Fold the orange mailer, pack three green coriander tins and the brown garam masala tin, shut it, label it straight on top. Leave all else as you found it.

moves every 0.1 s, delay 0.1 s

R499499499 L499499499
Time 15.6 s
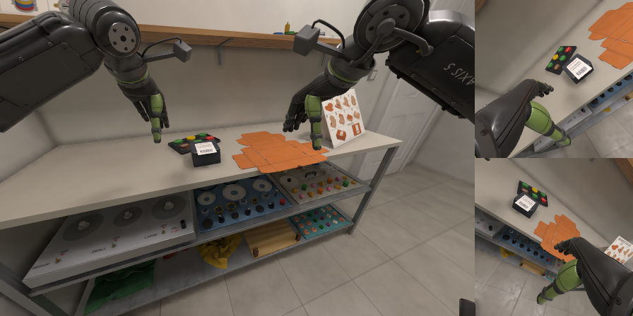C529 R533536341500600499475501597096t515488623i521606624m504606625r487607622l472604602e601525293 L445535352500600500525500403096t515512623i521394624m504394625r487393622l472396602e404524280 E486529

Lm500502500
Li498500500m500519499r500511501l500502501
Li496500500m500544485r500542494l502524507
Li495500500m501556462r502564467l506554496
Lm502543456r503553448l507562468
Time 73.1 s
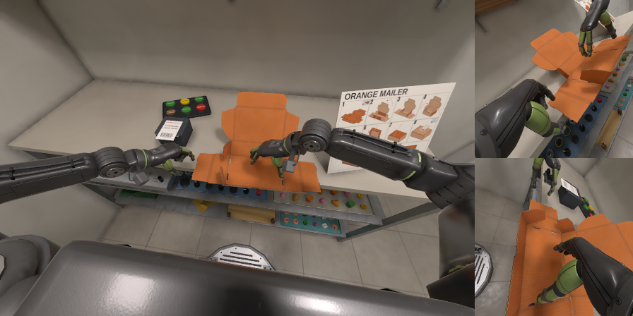C554 R521623327504600494419507558096t515487623i521604625m504606625r487607622l472604603e607572282 L448624333534593513442532425029t515484624i516424625m506457573r490460566l479461559e365556264 E508554

R501496494499507499500e500496501 L499499497501494496500t499501500m500500501r500500501l500500501
R500495493499507499500e501495501 L499499496500495496500
R501496493499507499500 L499500497500495496500t500499500
R501497493499507499500 L499500498501494495500
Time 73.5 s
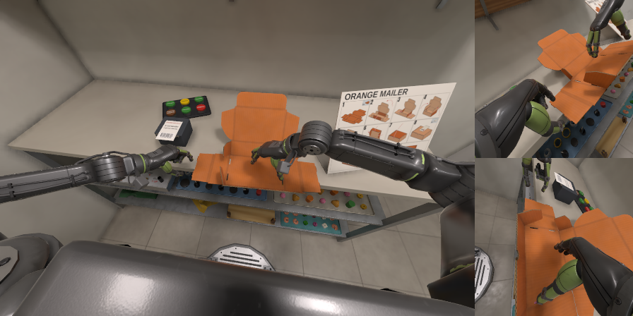C554 R521621325505600492426509566096t515488623i521606624m504606625r487607622l472604602e607571282 L447624332538591516450535421029t515484624i515423625m506457574r490460566l479461560e365556261 E508554

R501496493498509499500 L499500497501493495500
R501495492498509499500 L499500497501493494500
R501495492499509498500 L499499497501493494500
R501495492499510498500 L499499496501493494500
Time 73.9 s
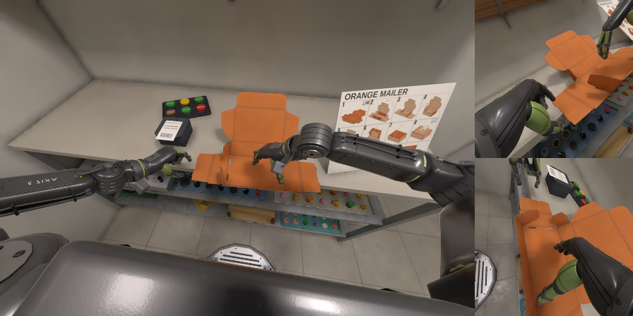C554 R522620322506599489435512575096t515488623i521606624m504606625r487607622l472604602e607571282 L446624331543588522461540417028t515483625i515423625m506457574r490460566l479461560e364556260 E508554

R500495492498510499500 L499499496501493494500
R500495489498514498500 L499501496501489491500
R500493485497521497500 L497501495502484487500
R496495484497526498500 L497501493502481484500
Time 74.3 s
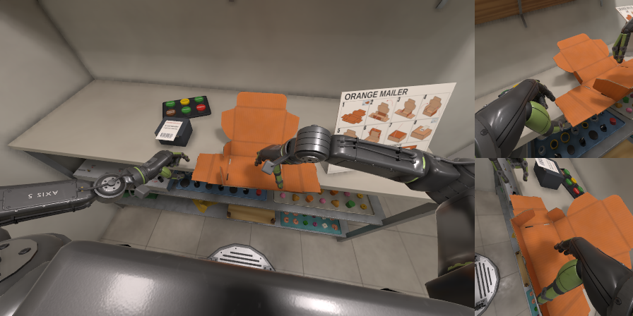C554 R521618318506599485451516586096t515488623i521606624m504606625r487607622l472604602e605571284 L445625330550582530478545413028t515483625i515423625m506457574r490460566l479461560e364556259 E508554

R491503487498528499500 L496501492502480483500
R487510489499528499500e474510518 L496502492502479483500
R486512491500528500500 L496502492502479484500
R488516495500523500500 L497502493502482486500
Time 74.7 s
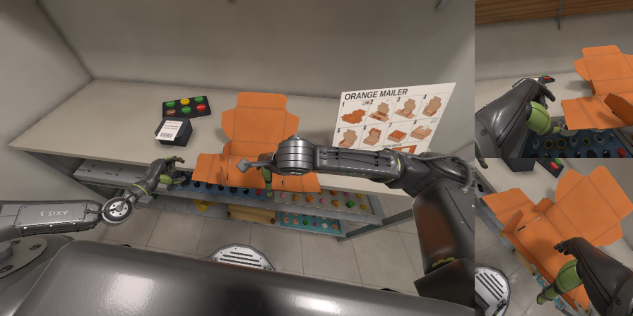C554 R517620313501598481490519598096t515488623i521606624m504606625r487607622l472604602e597574290 L444625328557567548517548414028t515483625i515423625m506457574r490460566l479461560e365560261 E508554

R493523501500515500500 L498501494501485489500
R499527505500507500500 L499500496501490493500
R502525506
R502518505
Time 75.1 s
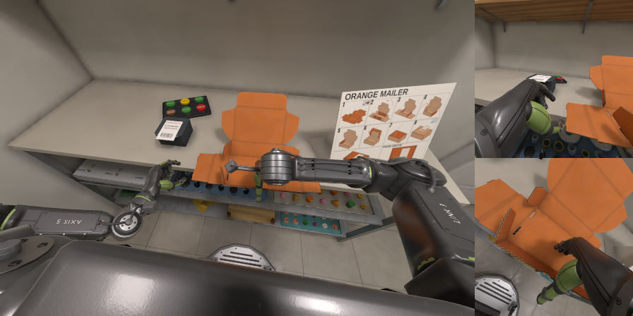C554 R514630314497598481510520598096t515488623i521606624m504606625r487607622l472604602e590581292 L443625326556557560539546420028t515483625i515423625m506457574r490460566l479461560e367566266 E508554

R501508502
R501503499500500500500 L501499500500500500500
Rm500503500
Rm500504500 L501499500
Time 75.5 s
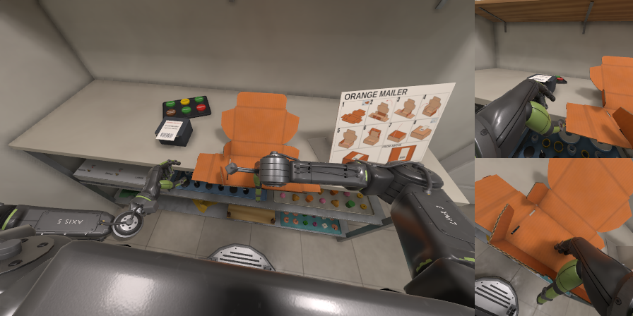C554 R514633315497598482510518598096t515488623i521606624m504604625r487607622l472604602e590583292 L443625327556557560539546420028t515483625i515423625m506457574r490460566l479461560e367567266 E508554

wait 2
Rm501505500 L501498498
R501502499
Rm501506500
hold
